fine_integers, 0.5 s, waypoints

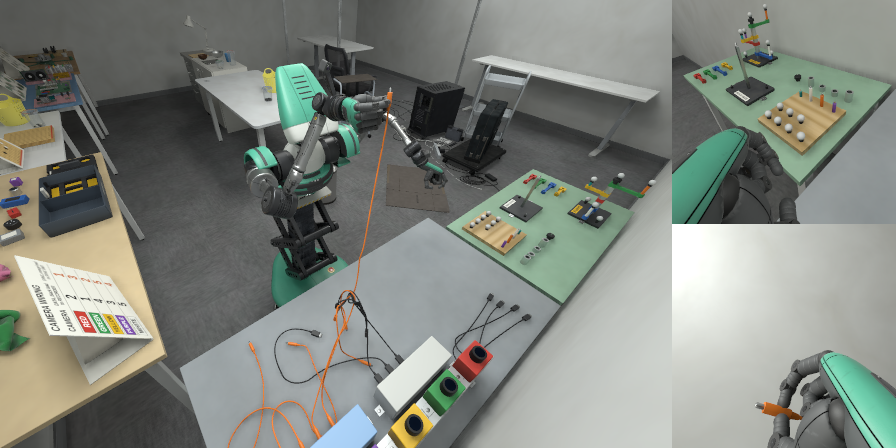R 564 -55 1519, 74 63 23, 65 -76 0, 0, tips 18 35 107, 22 54 108, 7 45 62, -10 43 56, -22 42 51. L 440 470 990, 44 -20 -88, -42 -91 0, 14, tips 17 -27 107, 17 -68 108, 6 -43 74, -10 -40 66, -21 -39 59. Base. Camera 1018 -560 1748, -58 45 -68, 60 80 2
56447,-5461,151938,-15681,-5818,-19840,3,1803,3464,10700,2194,5437,10796,683,4496,6232,-995,4333,5594,-2188,4196,5108,44020,47027,99040,28765,-6374,7433,1354,1674,-2701,10653,1728,-6790,10823,600,-4320,7383,-978,-3999,6645,-2149,-3938,5903,0,0,0

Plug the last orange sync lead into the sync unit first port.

55896,-5254,153163,-15459,-5878,-19777,0,2095,4471,10198,2101,4335,10094,680,4499,6225,-1005,4357,5569,-2152,4200,5121,44015,47032,99036,28762,-6374,7434,1347,1680,-2707,10653,1712,-6810,10821,599,-4323,7395,-981,-3991,6642,-2146,-3939,5881,-9,17,4
